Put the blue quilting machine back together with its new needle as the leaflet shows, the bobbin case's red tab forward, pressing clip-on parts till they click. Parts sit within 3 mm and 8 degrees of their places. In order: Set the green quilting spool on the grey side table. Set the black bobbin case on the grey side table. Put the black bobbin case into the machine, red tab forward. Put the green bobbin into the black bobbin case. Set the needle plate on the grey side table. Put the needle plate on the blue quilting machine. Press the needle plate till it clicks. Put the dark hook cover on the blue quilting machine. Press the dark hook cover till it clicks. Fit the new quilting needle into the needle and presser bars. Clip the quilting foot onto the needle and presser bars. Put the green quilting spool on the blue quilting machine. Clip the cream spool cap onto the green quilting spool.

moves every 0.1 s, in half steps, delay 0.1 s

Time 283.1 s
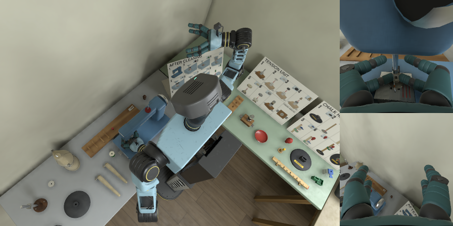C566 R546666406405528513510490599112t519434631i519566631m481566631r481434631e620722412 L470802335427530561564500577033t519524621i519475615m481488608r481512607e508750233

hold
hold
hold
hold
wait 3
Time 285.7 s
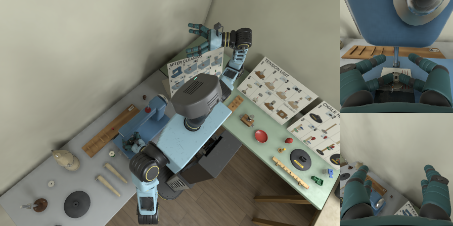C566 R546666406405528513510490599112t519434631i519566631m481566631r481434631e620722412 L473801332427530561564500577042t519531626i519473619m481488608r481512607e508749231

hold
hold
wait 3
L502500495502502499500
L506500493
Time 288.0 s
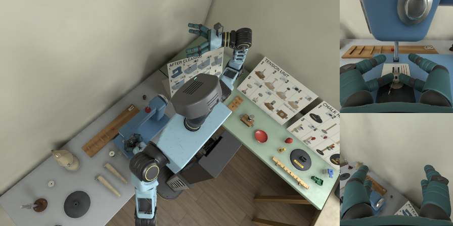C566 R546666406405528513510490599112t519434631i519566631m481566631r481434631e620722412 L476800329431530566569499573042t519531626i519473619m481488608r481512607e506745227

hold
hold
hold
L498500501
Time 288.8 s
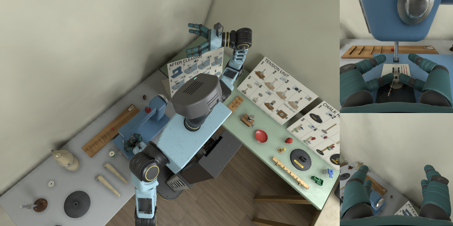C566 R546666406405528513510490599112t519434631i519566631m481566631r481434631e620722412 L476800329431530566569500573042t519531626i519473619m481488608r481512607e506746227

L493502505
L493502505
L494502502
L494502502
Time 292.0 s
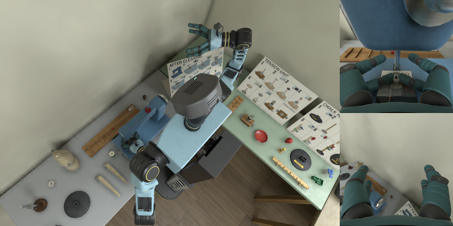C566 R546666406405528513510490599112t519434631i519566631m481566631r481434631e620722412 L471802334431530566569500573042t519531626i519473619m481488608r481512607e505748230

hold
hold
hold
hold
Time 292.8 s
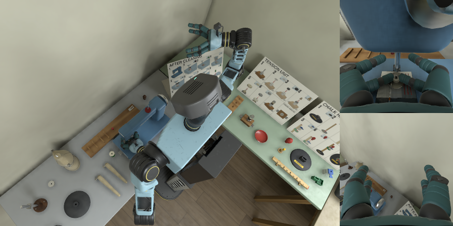C566 R546666406405528513510490599112t519434631i519566631m481566631r481434631e620722412 L471802334431530566569499573042t519531626i519473619m481488608r481512607e504749231

L505500491
L508500488
L510500487
L510500487
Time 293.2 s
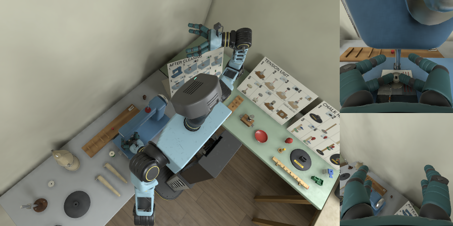C566 R546666406405528513510490599112t519434631i519566631m481566631r481434631e620722412 L472802332431530566569499573042t519531626i519473619m481488608r481512607e504748230

L510500487
L510500487
L510500487
hold
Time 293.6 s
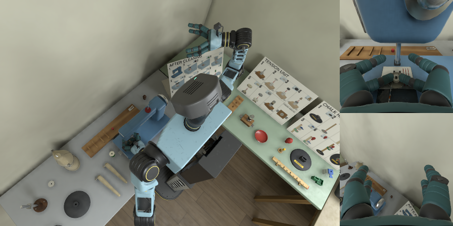C566 R546666406405528513510490599112t519434631i519566631m481566631r481434631e620722412 L474802331431530566569499573042t519531626i519473619m481488608r481512607e505747229

hold
hold
hold
hold
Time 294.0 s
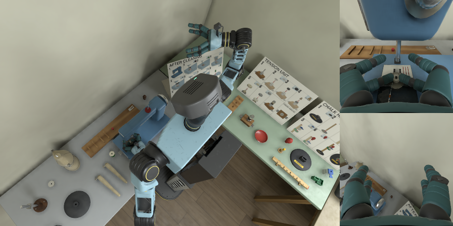C566 R546666406405528513510490599112t519434631i519566631m481566631r481434631e620722412 L474802330431530566569499573042t519531626i519473619m481488608r481512607e505747228

hold
hold
hold
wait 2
L502500495
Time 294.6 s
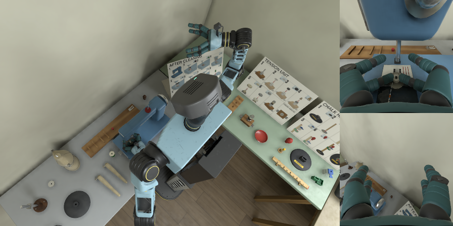C566 R546666406405528513510490599112t519434631i519566631m481566631r481434631e620722412 L474802330431530566569499573042t519531626i519473619m481488608r481512607e505747228

L505500491
L507500486
L507500486
L507500486
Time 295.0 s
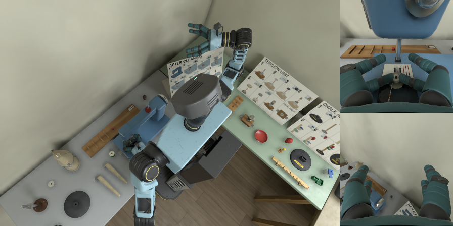C566 R546666406405528513510490599112t519434631i519566631m481566631r481434631e620722412 L475802329431530566569500573042t519531626i519473619m481488608r481512607e505746228

L507500486
L507500486
L507500486
L507500486
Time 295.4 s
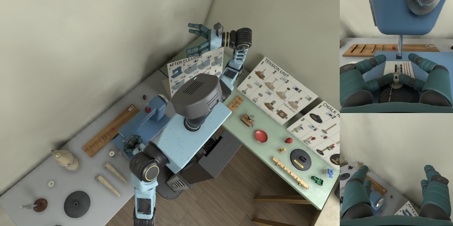C566 R546666406405528513510490599112t519434631i519566631m481566631r481434631e620722412 L476802327431530566569499573042t519531626i519473619m481488608r481512607e505745226

L507500486
hold
hold
hold
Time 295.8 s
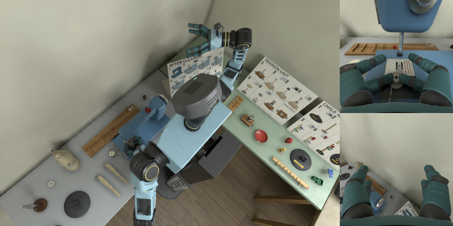C566 R546666406405528513510490599112t519434631i519566631m481566631r481434631e620722412 L477802325431530566569499573042t519531626i519473619m481488608r481512607e505744225

L499500498
hold
hold
hold
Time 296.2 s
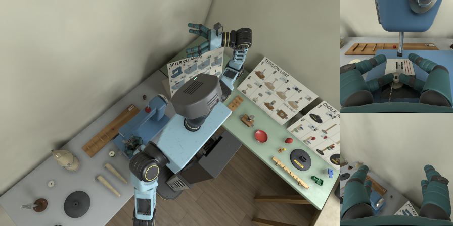C566 R546666406405528513510490599112t519434631i519566631m481566631r481434631e620722412 L477802325431530566569499573042t519531626i519473619m481488608r481512607e505744225

hold
hold
hold
hold
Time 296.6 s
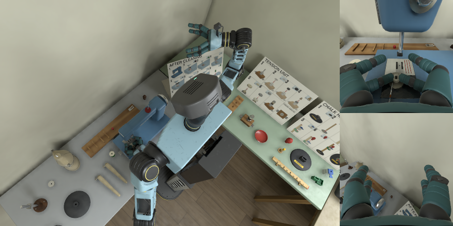C566 R546666406405528513510490599112t519434631i519566631m481566631r481434631e620722412 L477802325431530566569499573042t519531626i519473619m481488608r481512607e505744225

hold
L499498498
L498496501
L496494502
L496494502
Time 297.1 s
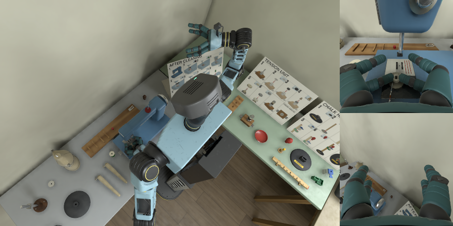C566 R546666406405528513510490599112t519434631i519566631m481566631r481434631e620722412 L477801325431530566569500573042t519531626i519473619m481488608r481512607e505744225

L496492502
L496492502
L496494502
L495498504
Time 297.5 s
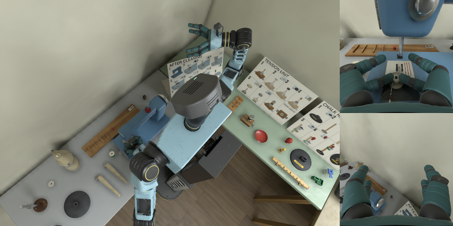C566 R546666406405528513510490599112t519434631i519566631m481566631r481434631e620722412 L477800326431530566569499573042t519531626i519473619m481488608r481512607e504744225

L495498504
L493498505
hold
L494500502
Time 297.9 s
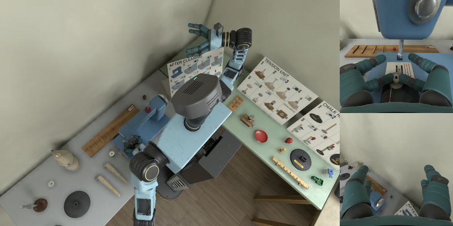C566 R546666406405528513510490599112t519434631i519566631m481566631r481434631e620722412 L476800327431530566569500573042t519531626i519473619m481488608r481512607e504744225

L496500502
hold
hold
hold
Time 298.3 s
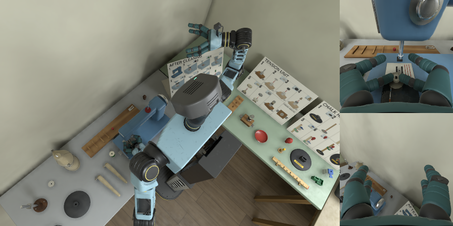C566 R546666406405528513510490599112t519434631i519566631m481566631r481434631e620722412 L475800327431530566569499573042t519531626i519473619m481488608r481512607e504744226

hold
hold
hold
hold
hold
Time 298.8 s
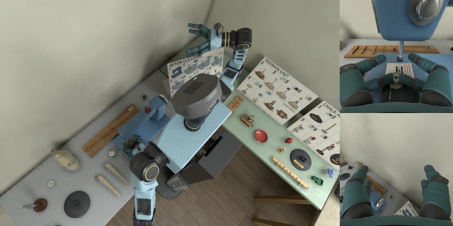C566 R546666406405528513510490599112t519434631i519566631m481566631r481434631e620722412 L475800327431530566569499573042t519531626i519473619m481488608r481512607e504744226

L496500502
L494500502
L493502505
L493502505
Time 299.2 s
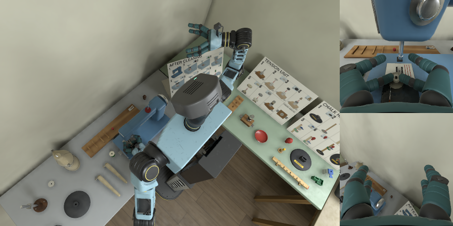C566 R546666406405528513510490599112t519434631i519566631m481566631r481434631e620722412 L475800327431530566569499573042t519531626i519473619m481488608r481512607e504744226

L493502505
L493500505
L493500505
L493500505
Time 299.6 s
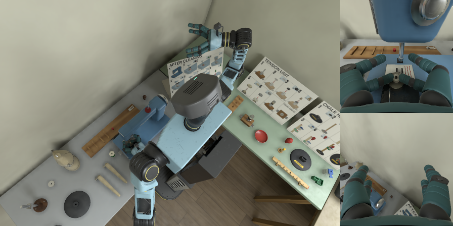C566 R546666406405528513510490599112t519434631i519566631m481566631r481434631e620722412 L474800328431530566569499573042t519531626i519473619m481488608r481512607e504745227

hold
hold
hold
hold
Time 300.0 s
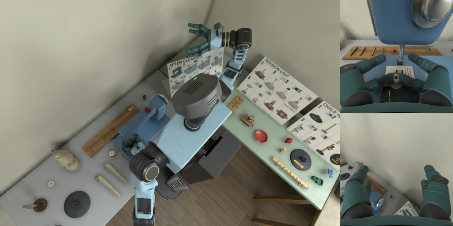C566 R546666406405528513510490599112t519434631i519566631m481566631r481434631e620722412 L473800329431530566569499573042t519531626i519473619m481488608r481512607e504745227

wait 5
L496502495500510500500
L491504493500520500500
L485506489500528500500
L485506489499530498500
L490506491499522498500
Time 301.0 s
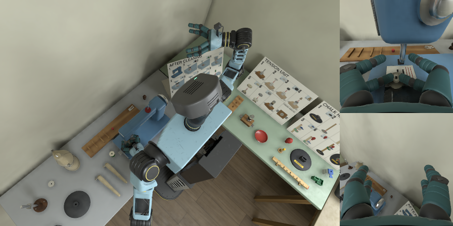C566 R546666406405528513510490599112t519434631i519566631m481566631r481434631e620722412 L472801328438530572576500565042t519531626i519473619m481488608r481512607e497742224

L494508496
hold
L499506498500502500500
L503504497
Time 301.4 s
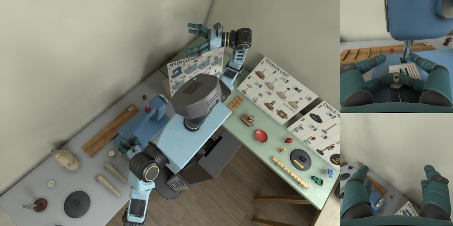C566 R546666405405528513510490599112t519434631i519566631m481566631r481434631e620722412 L471802328444531577580499560042t519531626i519473619m481488608r481512607e494741223

L506502493
L507502491
L509502490
L509502490
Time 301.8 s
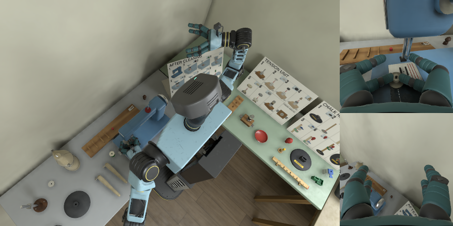C566 R546666406405528513510490599112t519434631i519566631m481566631r481434631e620722412 L472802327444531577581499559042t519531626i519473619m481488608r481512607e494741223

L511502489
L511502489
L511502489
hold
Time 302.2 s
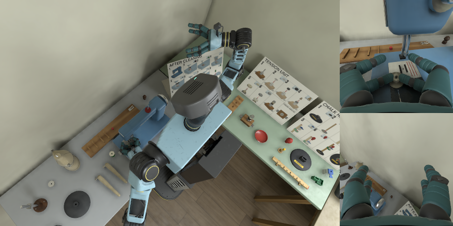C566 R546666406405528513510490599112t519434631i519566631m481566631r481434631e620722412 L473802326444531577581499559042t519531626i519473619m481488608r481512607e494740223

hold
hold
hold
hold
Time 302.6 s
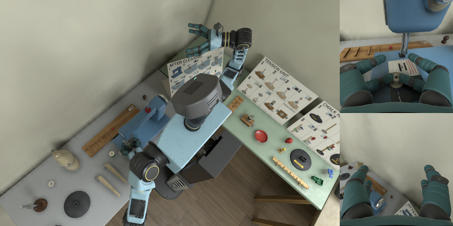C566 R546666406405528513510490599112t519434631i519566631m481566631r481434631e620722412 L474802325444531577581499559042t519531626i519473619m481488608r481512607e494740222

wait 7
L505502496
L506502493501500502500
L510502492
L510502492
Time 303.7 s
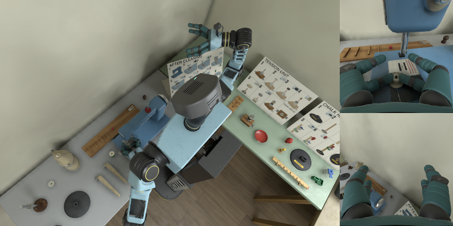C566 R546666406405528513510490599112t519434631i519566631m481566631r481434631e620722412 L474802325444531577581500559042t519531626i519473619m481488608r481512607e494740222

L511502491500500500500
L511502491
L511502491
L510500492
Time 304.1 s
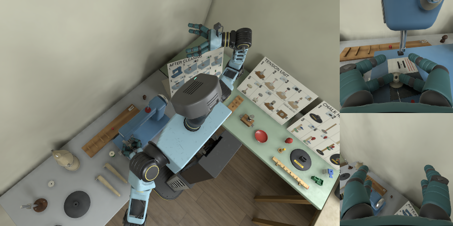C566 R546666406405528513510490599112t519434631i519566631m481566631r481434631e620722412 L476802324444530577581500559042t519531626i519473619m481488608r481512607e495739222

hold
L503496497
L500494500
L498490501
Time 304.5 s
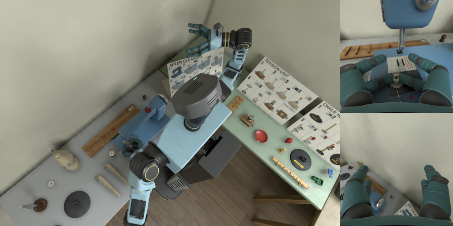C566 R546666406405528513510490599112t519434631i519566631m481566631r481434631e620722412 L477802323444531577581500559042t519531626i519473619m481488608r481512607e495739221

L500484500
L503478497499498498500
L513472484493490492500
L520472475484482487500
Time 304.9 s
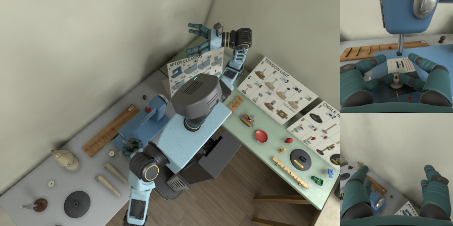C566 R546666406405528513510490599112t519434631i519566631m481566631r481434631e620722412 L477799323444531576580500559042t519531626i519473619m481488608r481512607e495737220

L521480476485482489500
L514488486
L506496493497494497500
hold
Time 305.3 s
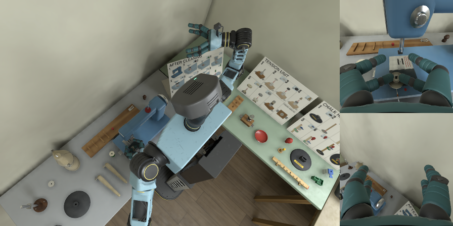C566 R546666405405528513510490599112t519434631i519566631m481566631r481434631e620722412 L480797319440539569575500566042t519531626i519473619m481488608r481512607e499735218

hold
hold
L500500500
hold
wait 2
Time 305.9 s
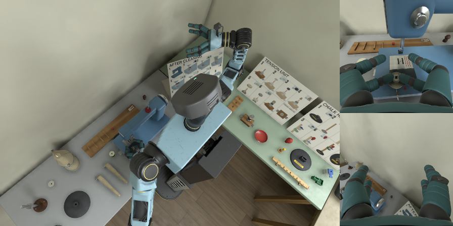C566 R546666406405528513510490599112t519434631i519566631m481566631r481434631e620722412 L480796319439540569575500566042t519531626i519473619m481488608r481512607e500735218

hold
L493506503503500503500
L488512507504500505500
L483516511507502508500
L482518514509502507500
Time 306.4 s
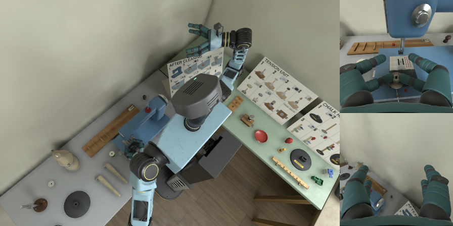C566 R546666405405528513510490599112t519434631i519566631m481566631r481434631e620722412 L479797320439538569575500566042t519531626i519473619m481488608r481512607e500736218

L482518514509500507500
L482518514509500507500
L489516509
L494516502
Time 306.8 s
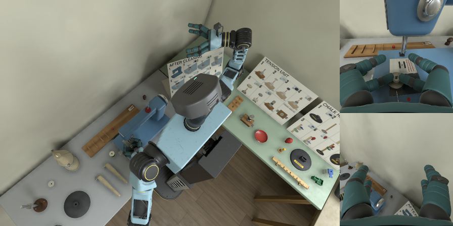C566 R546666406405528513510490599112t519434631i519566631m481566631r481434631e620722412 L476800323437531571575500566042t519531626i519473619m481488608r481512607e499740222

L499512498
L499508498
L501504497
L501502497
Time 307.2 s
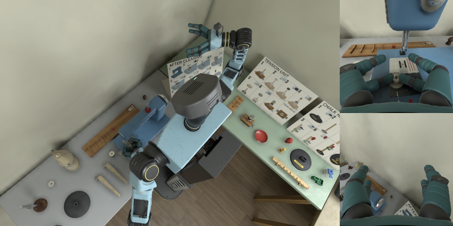C566 R546666406405528513510490599112t519434631i519566631m481566631r481434631e620722412 L476802323437531572575500566042t519531626i519473619m481488608r481512607e499741222

L503502497
L503500497
L505500496
L505500496
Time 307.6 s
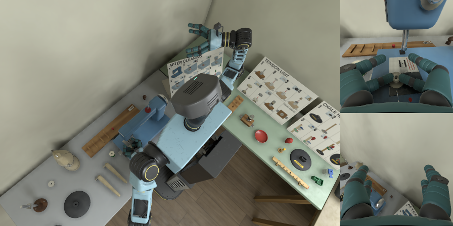C566 R546666406405528513510490599112t519434631i519566631m481566631r481434631e620722412 L476802323437531572575500566042t519531626i519473619m481488608r481512607e499740222

L504500494
hold
hold
hold
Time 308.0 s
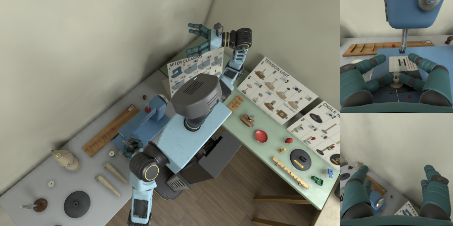C566 R546666406405528513510490599112t519434631i519566631m481566631r481434631e620722412 L477802322437531572575500566042t519531626i519473619m481488608r481512607e499740222

hold
hold
hold
hold
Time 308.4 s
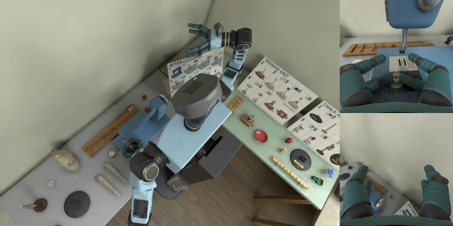C566 R546666406405528513510490599112t519434631i519566631m481566631r481434631e620722412 L477802322437531572575500566042t519531626i519473619m481488608r481512607e499740222

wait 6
L497500503
L494500507
L492500507
hold
hold
